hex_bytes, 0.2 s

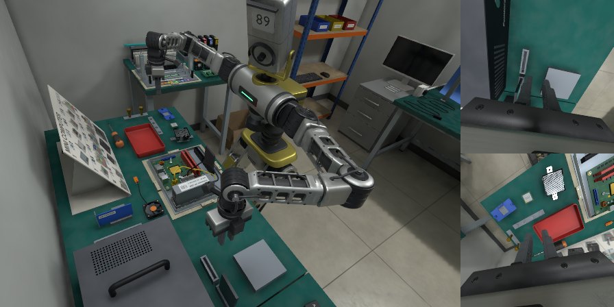R -244 557 1032, 0 100 0, 29 0 -96, 20. L 69 629 386, 3 100 -2, 85 -1 53, 21. Base. Camera 777, 8 64 76, 99 -13 0

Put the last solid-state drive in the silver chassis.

800800800800800800D145E872082381183A7FCCFE800800800
